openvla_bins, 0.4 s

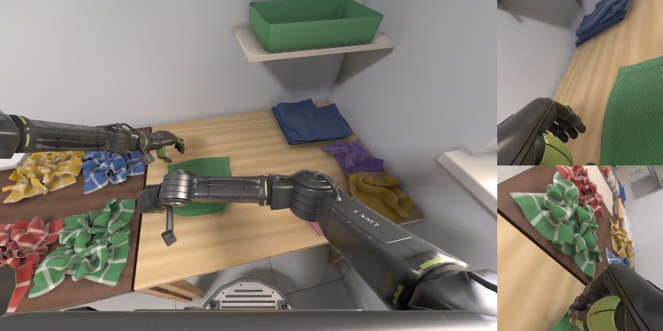R -264 135 602, -2 34 94, -100 3 -3, 0, tips 15 40 126, 20 51 126, 3 52 126, -13 47 122, -28 49 109. L -279 -39 731, 4 49 87, -63 68 -36, 41, tips 15 -19 124, 21 -75 126, 4 -75 125, -12 -76 121, -27 -78 109. Base. Head 0 52. Camera 1394, 0 -62 -79

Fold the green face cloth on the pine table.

129 127 130 128 128 128 0 128 128 128 128 128 128 128 128 128 128 128 128 128 128 128 125 134 125 127 157 173 112 128 128 128 128 128 128 128 128 128 128 128 128 128 128 128 128 128 128 128 128
